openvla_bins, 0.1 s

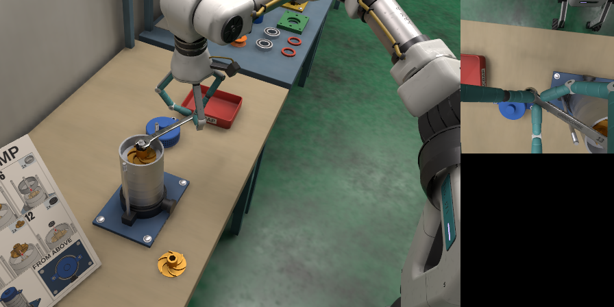R -79 -68 932, -3 63 77, -70 54 -47, 11, tips 0 -11 166, 10 6 167, -11 5 167. Base. Camera 1573, 12 -69 -71

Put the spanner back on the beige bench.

128 126 130 128 127 127 0 128 128 128 128 128 128 128 128 128 128 128 128
